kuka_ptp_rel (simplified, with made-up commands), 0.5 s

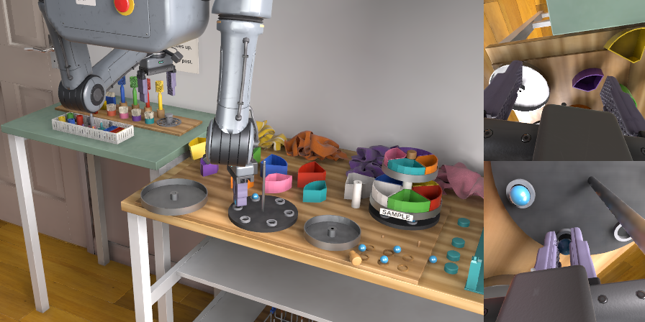R joints -14 2 -28 91 22 -77 51, 298 -101 49, 0 0 -100, -70 -71 0, 16. L joints 4 0 3 108 -1 -112 69, 439 266 257, 0 0 -100, 95 -32 0, 94. Torso joints 757. Base. Camera -1008 -799 830, 81 43 -41, 47 -88 1

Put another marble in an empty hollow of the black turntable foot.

R: PTP_REL {A1 -0.06, A2 -0.71, A3 0.90, A4 -1.52, A5 -0.41, A6 1.41, A7 0.00}
R: GRIP(30.0)
